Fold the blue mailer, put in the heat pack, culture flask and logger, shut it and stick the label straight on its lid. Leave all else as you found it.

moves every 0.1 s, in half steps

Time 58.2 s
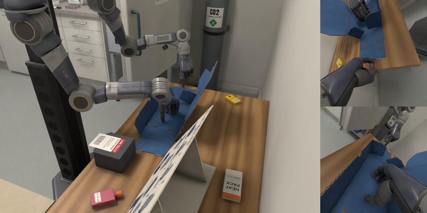C534 R509672492501600500534500594055t516511624i522583625m504579625r488581622l472583609e428629463 L536670581508597523489478597000t533422594i528390622m505460564r491462559l479463554e458626592

L496504486
L493504479500500500500
L496510484491500505500i501499499
L499516494479500509500i502497499
L499520496473502510500
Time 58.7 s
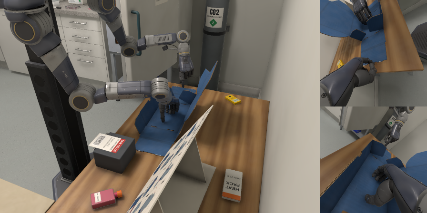C534 R509672492501600500534500594055t516511624i522583625m504578625r488581622l472583609e428629463 L535671579505599514489487598000t533422594i526396623m505460564r491462559l479463554e459626592

L497522496473502510500i504494498
L497522496473502512500i504490496
L497522494473502512500i505489496
L495520493473502510500i505489495
L495516493475502510500i506489496
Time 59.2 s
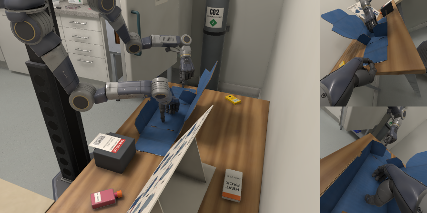C534 R509672492501600500534500594055t516511624i522583625m504578625r488581622l472583609e428629463 L536676579496599487489513599000t533422594i526398624m505460564r491462559l479463554e465622594

L495504491479502509500i506487495
L494490487485502506500i507485495
L491480483487504506500i507484494
L490476477489504506500i508483494
L487480468490504503500i508482493
